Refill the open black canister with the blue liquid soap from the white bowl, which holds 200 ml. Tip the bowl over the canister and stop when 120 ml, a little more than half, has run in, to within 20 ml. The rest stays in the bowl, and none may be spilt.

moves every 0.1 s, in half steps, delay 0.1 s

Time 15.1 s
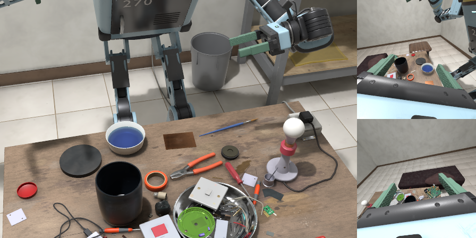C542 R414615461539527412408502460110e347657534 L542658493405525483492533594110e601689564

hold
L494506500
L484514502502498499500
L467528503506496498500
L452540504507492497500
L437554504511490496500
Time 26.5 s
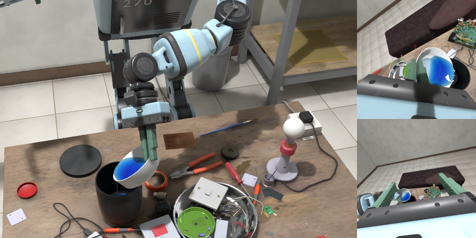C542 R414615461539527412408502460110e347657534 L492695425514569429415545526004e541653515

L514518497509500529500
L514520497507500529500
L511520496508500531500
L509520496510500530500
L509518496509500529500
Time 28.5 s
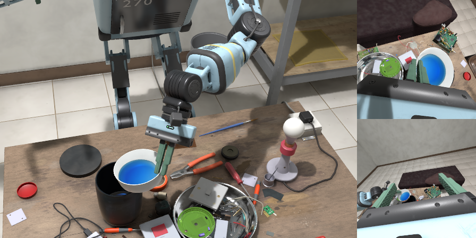C542 R414615461539527412408502460110e347657534 L497705424478577440405495529004e555663518

L497498510
L496498521501500502500
L493500535502500506500
L490504549504500509500
L488508567505500513500
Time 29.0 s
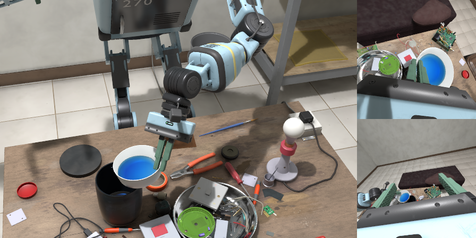C542 R414615461539527412408502460110e347657534 L496705428476577441405493529004e558664519

L485512579505500517500
L476512585505500517500
L467508589505502513500
L459504590503504507500
L457506586501506502500e510520513
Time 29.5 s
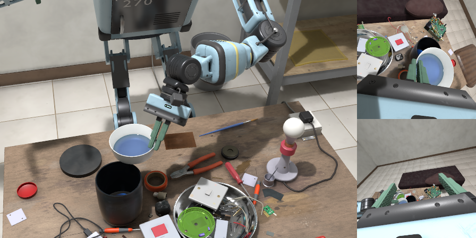C542 R414615461539527412408502460110e347657534 L491707449466576444406480529004e570674526

L457510586500512500500e506516510
L459516585502516499500e505518513
L463524580501522502500
L470534570501526502500
L478546558500528500500
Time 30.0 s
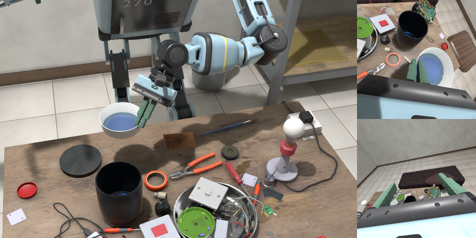C542 R414615461539527412408502460110e347657534 L480711473459575449411479540004e572680531

L484556545500528500500
L491568536500526500500
L496578527500522500500e510518520
L499576520501516502500e507518517
L502570514501510502500e502520516
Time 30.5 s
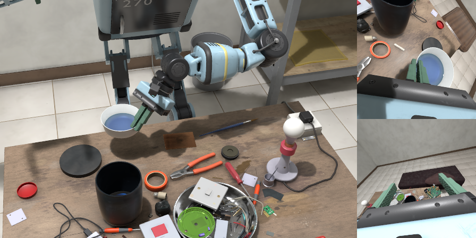C542 R414615461539527412408502460110e347657534 L476726484449576459422479559004e575686536

L504560509500506500500
L503552507
L502542506
L502534506
L503522501
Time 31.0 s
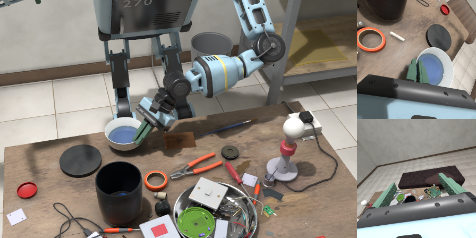C542 R414615461539527412408502460110e346657534 L477744488446576463427479565004e575691541

L501516502
hold
hold
hold
hold
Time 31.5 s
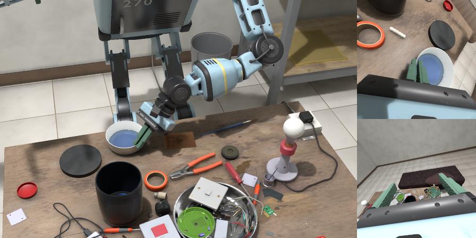C542 R414615461539527412408502460110e346657534 L477748488446576463427479565004e574693542

hold
hold
hold
hold
L500500500500500500525
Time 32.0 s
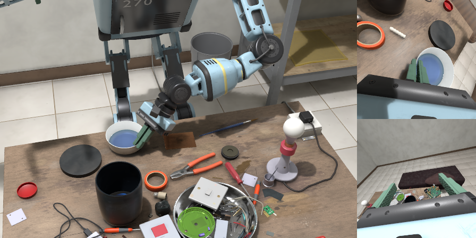C542 R414615461539527412408502460110e346657534 L477748488446576463427479565004e574693542

hold
hold
hold
hold
L503494501
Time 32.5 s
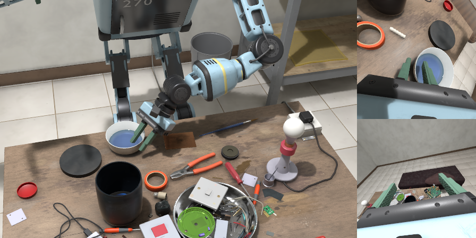C542 R414615461539527412408502460110e346657534 L477748488446576463427479565029e574693542

L505484502500500500507
L509470505
L513458510500500500540
L515444511500500500540e529472493
L518434512502500499532
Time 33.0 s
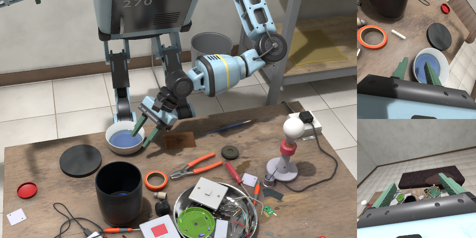C542 R414615461539527412408502460110e347657534 L479742489446575463427479565050e577691542

L517434510
L514442509
L509458507
L506474504
L503490501
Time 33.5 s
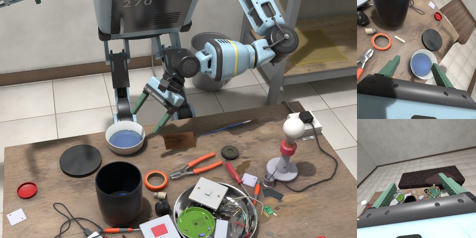C542 R414615461539527412408502460110e347657534 L483726492446576463427479565082e584684540

hold
hold
L500500500
hold
hold
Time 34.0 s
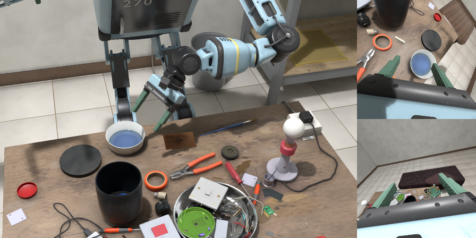C542 R414615461539527412408502460110e347657534 L483724492446576463427479565082e584683540

hold
hold
hold
hold
hold
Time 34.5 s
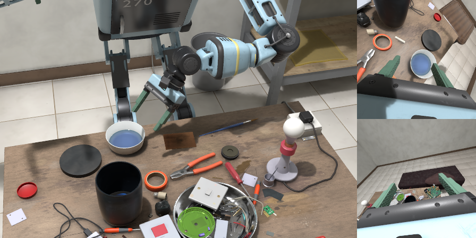C542 R414615461539527412408502460110e347657534 L483724492446576463427479565082e584683540

hold
hold
hold
hold
hold
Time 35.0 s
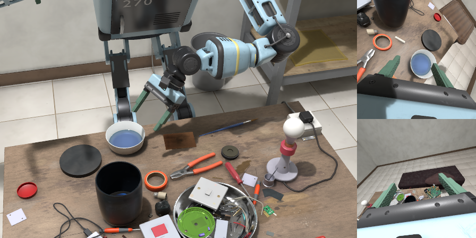C542 R414615461539527412408502460110e347657534 L483724492446576463427479565082e584683540

done
